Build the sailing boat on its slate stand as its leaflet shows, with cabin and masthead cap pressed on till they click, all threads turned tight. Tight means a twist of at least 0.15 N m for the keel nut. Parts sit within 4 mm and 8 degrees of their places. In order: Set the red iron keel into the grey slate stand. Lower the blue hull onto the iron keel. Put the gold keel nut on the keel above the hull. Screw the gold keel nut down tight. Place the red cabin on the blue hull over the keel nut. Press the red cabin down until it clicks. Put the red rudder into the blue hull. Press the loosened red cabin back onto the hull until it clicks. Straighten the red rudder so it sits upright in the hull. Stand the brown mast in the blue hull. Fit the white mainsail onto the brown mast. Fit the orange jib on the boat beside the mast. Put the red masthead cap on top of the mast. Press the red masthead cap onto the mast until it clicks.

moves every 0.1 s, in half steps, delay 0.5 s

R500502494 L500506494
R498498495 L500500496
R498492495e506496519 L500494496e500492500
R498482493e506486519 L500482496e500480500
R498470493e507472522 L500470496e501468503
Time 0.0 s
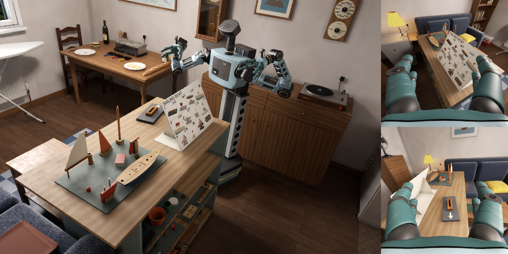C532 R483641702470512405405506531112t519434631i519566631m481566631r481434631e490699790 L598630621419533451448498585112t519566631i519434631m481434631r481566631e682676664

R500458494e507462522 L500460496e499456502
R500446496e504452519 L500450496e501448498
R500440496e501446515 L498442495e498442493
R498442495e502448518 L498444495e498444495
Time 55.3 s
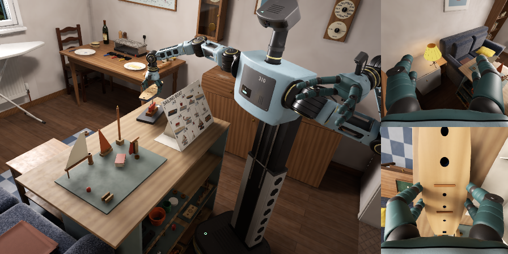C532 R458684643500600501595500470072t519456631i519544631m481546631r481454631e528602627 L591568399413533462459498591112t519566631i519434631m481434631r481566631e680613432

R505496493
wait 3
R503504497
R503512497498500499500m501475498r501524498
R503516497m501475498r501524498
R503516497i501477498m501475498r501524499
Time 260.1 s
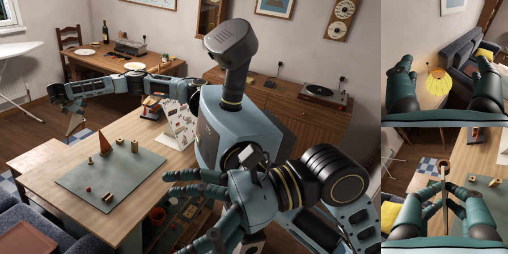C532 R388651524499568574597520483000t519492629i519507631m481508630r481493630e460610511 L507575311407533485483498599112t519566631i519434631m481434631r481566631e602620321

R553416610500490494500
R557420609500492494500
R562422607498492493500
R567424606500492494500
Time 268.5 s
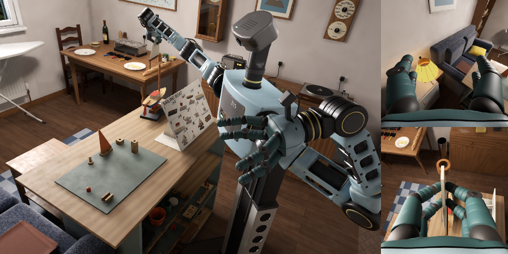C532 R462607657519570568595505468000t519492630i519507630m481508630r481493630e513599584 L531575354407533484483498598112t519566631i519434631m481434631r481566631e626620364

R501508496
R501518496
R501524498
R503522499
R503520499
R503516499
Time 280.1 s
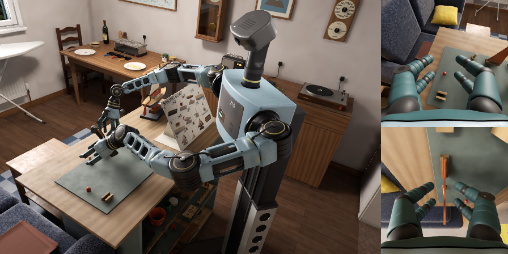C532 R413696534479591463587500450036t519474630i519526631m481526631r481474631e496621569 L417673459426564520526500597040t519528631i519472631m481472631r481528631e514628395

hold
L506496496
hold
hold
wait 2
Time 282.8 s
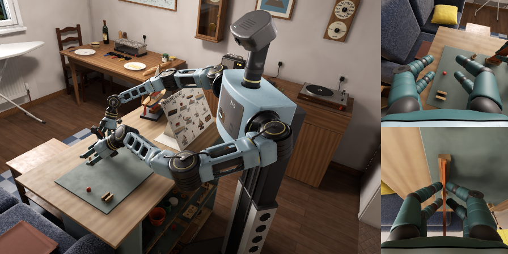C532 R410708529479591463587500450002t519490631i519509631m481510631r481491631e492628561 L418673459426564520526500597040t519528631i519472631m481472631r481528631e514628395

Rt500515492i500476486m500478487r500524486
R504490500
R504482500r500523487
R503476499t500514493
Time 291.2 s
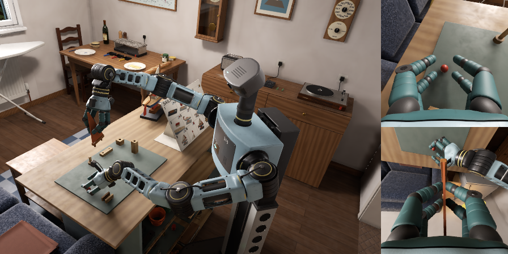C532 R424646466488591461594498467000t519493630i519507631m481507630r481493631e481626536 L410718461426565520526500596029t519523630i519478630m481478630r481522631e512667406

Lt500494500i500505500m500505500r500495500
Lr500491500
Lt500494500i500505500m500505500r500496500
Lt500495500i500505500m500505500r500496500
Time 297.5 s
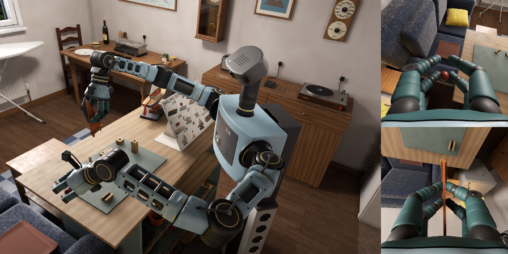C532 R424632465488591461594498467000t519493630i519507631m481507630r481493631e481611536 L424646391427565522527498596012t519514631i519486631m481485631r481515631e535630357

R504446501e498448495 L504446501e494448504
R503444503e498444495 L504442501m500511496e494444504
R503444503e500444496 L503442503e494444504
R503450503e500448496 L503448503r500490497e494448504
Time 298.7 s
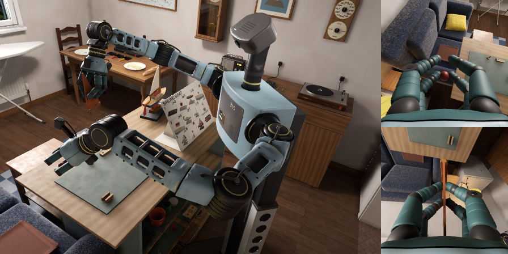C532 R424608465488591461594498467000t519493630i519507631m481507630r481493631e481588536 L424622391427565522527498596012t519514631i519486631m481485631r481515631e535607357

hold
Lr500488496
Lm500511496
hold
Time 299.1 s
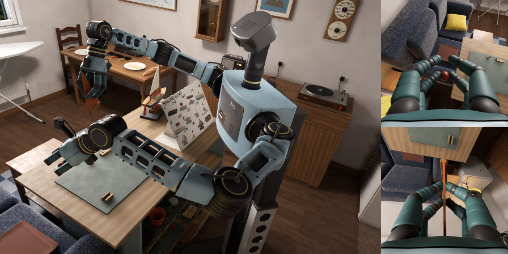C532 R424608465488591461594498467000t519493630i519507631m481507630r481493631e481588536 L423622391427565522527498596012t519514631i519486631m481486631r481515631e535607357

Lr500488495 B499499500
Lm500512496 B498498500
B497498500
B497497500
B496496500
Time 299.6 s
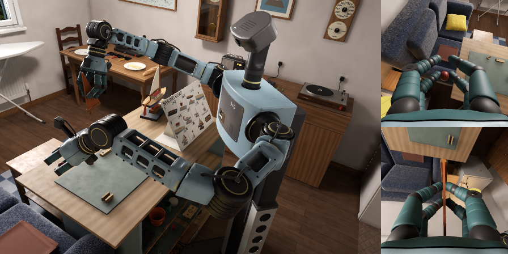C532 R424608465488591461594498467000t519493630i519507631m481507630r481493631e481588536 L423622391427565522527498596012t519514631i519486631m481486631r481515632e535607357

B495495500
Lr500488495 B494495500
B494495500
B493494500
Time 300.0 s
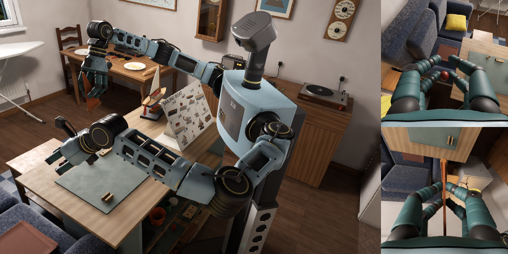C532 R425608466488591461594498467000t519493630i519507631m481507630r481493631e482588538 L424622392427565522527498596012t519514631i519486631m481485631r481514631e536607358

B493493500
B492493500
Lm500513495 B492493500
Rt500512494m500477485 B492493500
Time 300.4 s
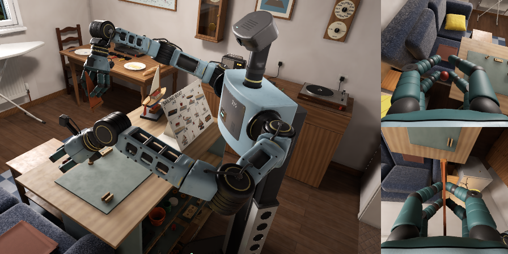C532 R426608469488591461594498467000t519493630i519507631m481507630r481493631e484588540 L426622394427565522527498596012t519514631i519486631m481485631r481514631e537607360

B492492501
B492493501
Lm500514495 B492493500
B492493500
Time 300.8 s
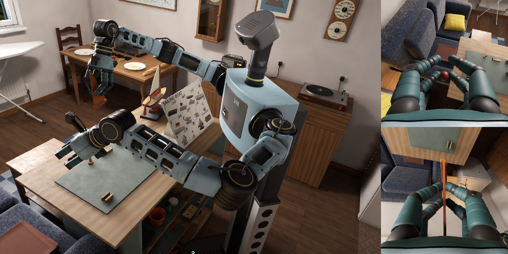C532 R429608472488591461594498467000t519493630i519507631m481507630r481493631e486588544 L428622398427565522527498596012t519514631i519486631m481485631r481514631e540607364

B492493500
B493494500
B494494500
B494494500
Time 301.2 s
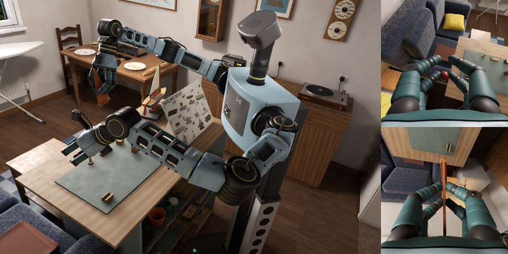C532 R431608476488591461594498467000t519492631i519507631m481507630r481493631e488588547 L431622402427565522527498596012t519514631i519486631m481485631r481514631e542607368

B494495500
B495496500
B496497500
B497497500
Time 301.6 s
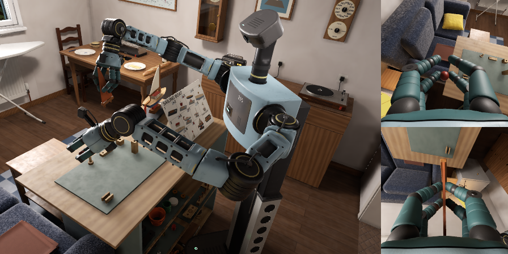C532 R434608480488591461594498467000t519492631i519507631m481507630r481493631e491588551 L433622405427565522527498596012t519514631i519486631m481486631r481515631e544607371

hold
Lr500487494
B499499500
B495496500
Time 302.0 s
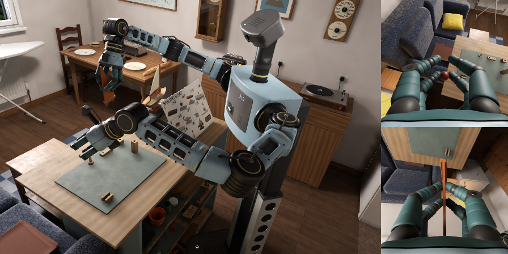C532 R435608482488591461594498467000t519492631i519507631m481507630r481493631e492588553 L435622407427565522527498596012t519514631i519486631m481486631r481515631e546607373

B490491500
L508494507500500500500m500514494r500487495 B485486500
B479481501
L507494511 B474477501
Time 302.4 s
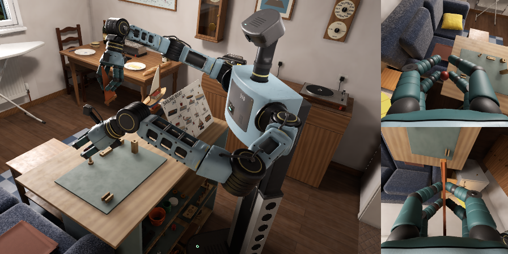C532 R435608482488591461594498467000t519492631i519507631m481507630r481493631e493588554 L435622408427565522527498596012t519514631i519486631m481486631r481514631e546607374

B469472500
B465468500
Lr500486495 B460464501
B456461501
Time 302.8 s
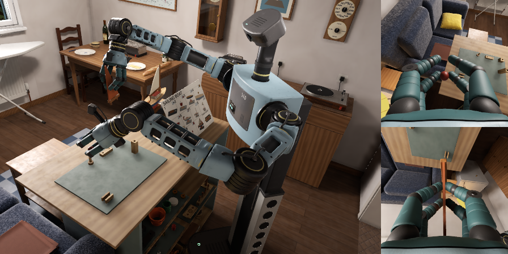C532 R439608488488591461594498467000t519492631i519507631m481507630r481493631e497588561 L439622414427565522527498596012t519514631i519486631m481486631r481514631e551607380

B453458501
B451456501
B448453501
B446452500
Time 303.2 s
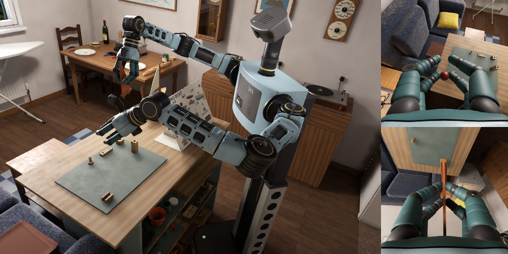C532 R450608504488591461594498467000t519492631i519507631m481507630r481493631e507588577 L450622430427565522527498596012t519514631i519486631m481486631r481515631e561607397

B445450500
B445450501
Lr500485494 B444450501
B445451501
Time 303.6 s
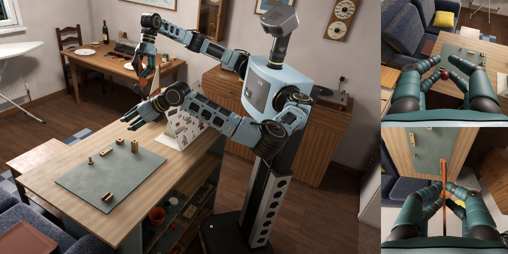C532 R465608528488591461595498467000t519492631i519507631m481507630r481493631e522588600 L465622453427565521526498596012t519514631i519486631m481486631r481515631e577607420

B446451501
B447452501
B449454501
B452457501
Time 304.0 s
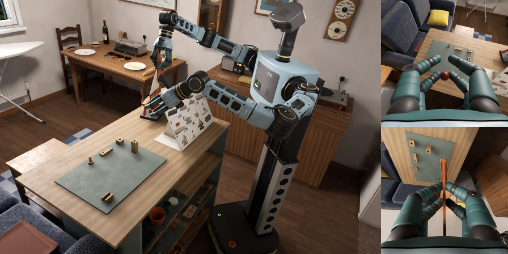C532 R482608554488591461595498468000t519492631i519507631m481507630r481493631e538588626 L482622480427565521526498597012t519514631i519486631m481486631r481515631e593607446

Lr500484494 B456460501
B459463500
B463467500
B467471500
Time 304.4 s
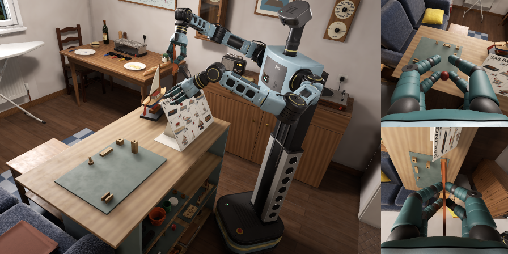C532 R498608579488591461595498468000t519492631i519507631m481507630r481493631e554588651 L498622505427565521526498597012t519514631i519486631m481486631r481515631e610607472

B472475501
B477479501
B483484500
B488489500
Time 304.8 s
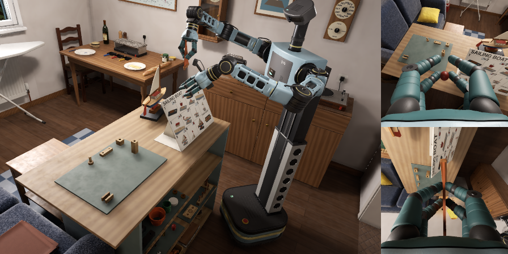C532 R510608599489591461595498468000t519492631i519507631m481507630r481493631e567588670 L511622525427565521526498597012t519514631i519486631m481486631r481514631e622607492

B494494500
hold
B500499500
B500498500
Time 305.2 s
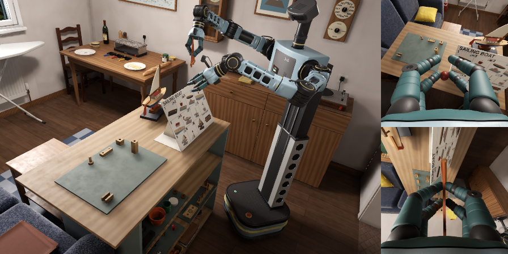C532 R518608611489591461595498468000t519492631i519507631m481507630r481493631e574588682 L518622536427565521526498597012t519514631i519486631m481486631r481514631e629607503

B500496500
B500494500
B499492500
B499491500
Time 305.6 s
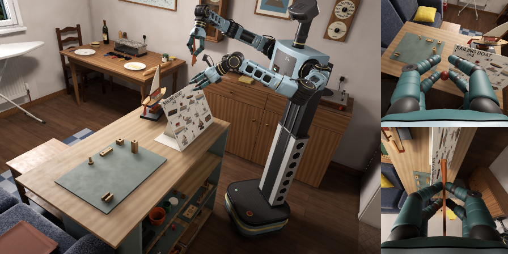C532 R518609612489591461595498468000t519492631i519507631m481507630r481493631e575588684 L519622537427565521526498597012t519514631i519486631m481486631r481514631e631607505

Lr500484493 B500491500
B500490500
B500490500
B500489500
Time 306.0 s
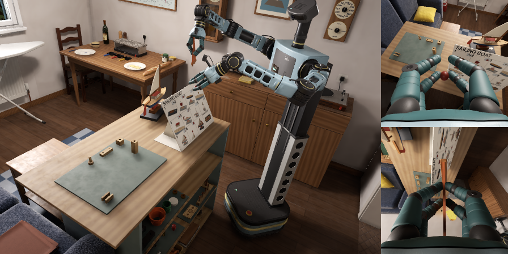C532 R518608614489591461595498468000t519492631i519507631m481507630r481493631e574588686 L519622539427565521526498597012t519514631i519486631m481486631r481514631e630607507

B500489500
B500489500
B500490500
B500491500
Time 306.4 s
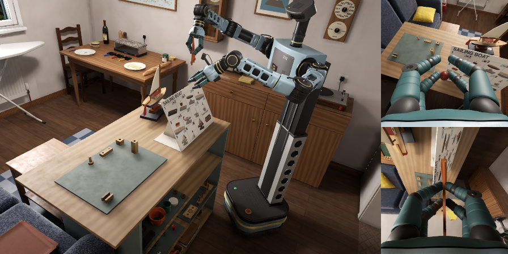C532 R517608618489591461595498468000t519492631i519507631m481507630r481493631e573588690 L517622543427565521526498597012t519514631i519486631m481486631r481514631e629607511

B500492501
B500492501
B500493500
B500495500
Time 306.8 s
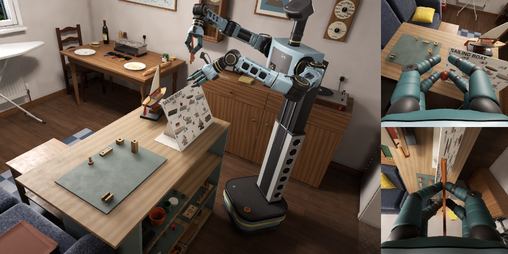C532 R516608623489591461595498468000t519492631i519507631m481507630r481493631e572588694 L516622548427565521526498597012t519514631i519486631m481486631r481514631e628607515

Lr500484493 B500497500
hold
B500499500
B500498500
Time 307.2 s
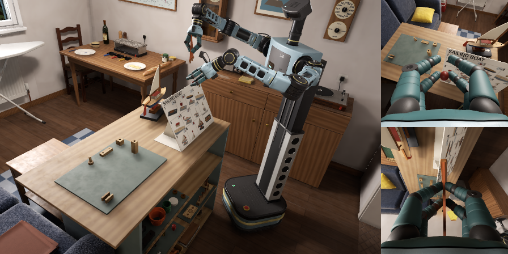C532 R515608625489591461595498468000t519492631i519507631m481507630r481493631e571588697 L515622551427565521525498597012t519514631i519486631m481486631r481514631e627607519

B500497500
Rm500478487r500524486 B500496500
Lm500515494 B500494500
B500492500
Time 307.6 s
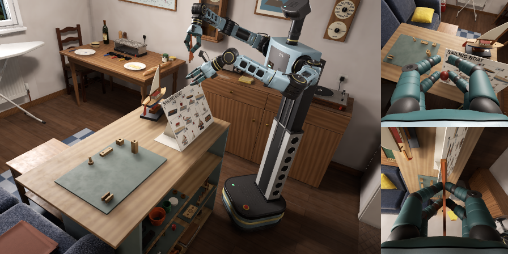C532 R514608626489591461595498468000t519492631i519507631m481507630r481493631e571588698 L515622552427565521525498597012t519514631i519486631m481486631r481514631e627607519

B500491500
B500491500
B499490500
B499490500
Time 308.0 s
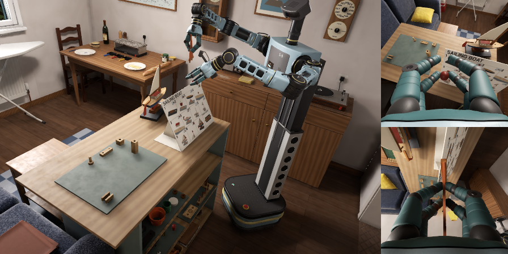C532 R514608627489591461595498468000t519492631i519507631m481507630r481493631e570588699 L515622553427565521525498597012t519514631i519486631m481486631r481514631e627607520

B500489500
B500489500
B500490500
B500491500
